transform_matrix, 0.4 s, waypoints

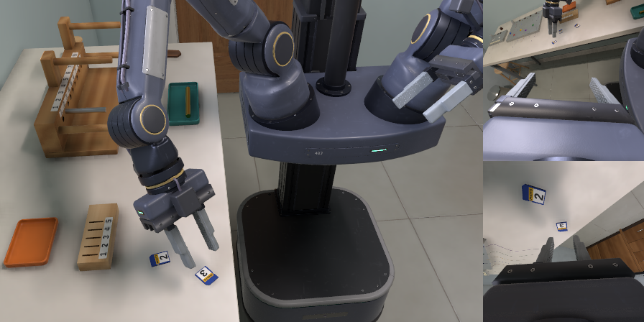R 487 -350 852, 41 34 -85, -62 78 2, 38. L 341 20 1008, 26 -76 -59, -91 1 -41, 110. Camera 938 -331 1437, -75 8 -66, 9 100 1
right matrix: -0.667 -0.623 0.408 0.487 -0.521 0.782 0.343 -0.350 -0.533 0.017 -0.846 0.852; gripper: 0.038
left matrix: -0.315 -0.914 0.256 0.341 -0.645 0.009 -0.764 0.020 0.697 -0.406 -0.592 1.008; gripper: 0.110

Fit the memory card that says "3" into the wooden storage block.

right matrix: -0.657 -0.634 0.407 0.489 -0.535 0.773 0.340 -0.349 -0.531 0.006 -0.848 0.827
left matrix: -0.316 -0.913 0.257 0.340 -0.644 0.008 -0.765 0.020 0.697 -0.407 -0.591 1.008
